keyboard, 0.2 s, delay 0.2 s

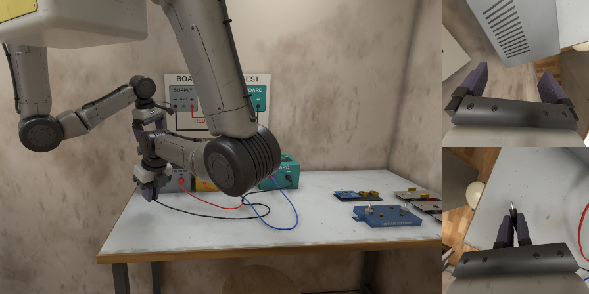R -208 332 697, -23 95 21, 69 1 73, 11. L -256 198 926, 7 98 17, -48 18 -86, 94. Base. Camera 402, 0 26 97, 100 0 0

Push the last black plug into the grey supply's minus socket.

R> a5 r2 w18 e11 x11
